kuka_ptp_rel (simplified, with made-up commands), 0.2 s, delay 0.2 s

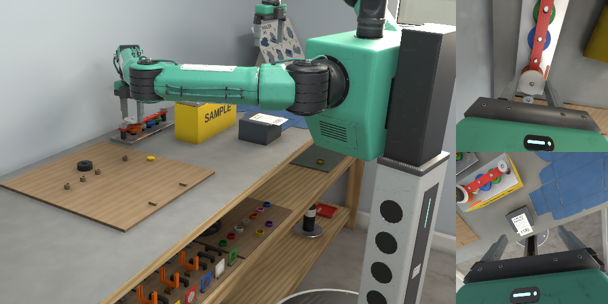R joints 121 34 -93 107 -61 97 -106, 488 -112 1185, 0 0 -100, 0 -100 0, 110. L joints 88 35 -89 67 89 -88 -44, 739 285 935, 0 -1 -100, -97 -24 0, 55. Torso joints 608. Base. Camera -630 1278 1496, 63 -68 -38, -72 -69 3

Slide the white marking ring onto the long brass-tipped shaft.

L: PTP_REL {A1 -0.30, A2 -0.12, A3 -0.02, A4 -0.21, A5 -0.15, A6 0.28, A7 -0.09}
L: GRIP(44.7)
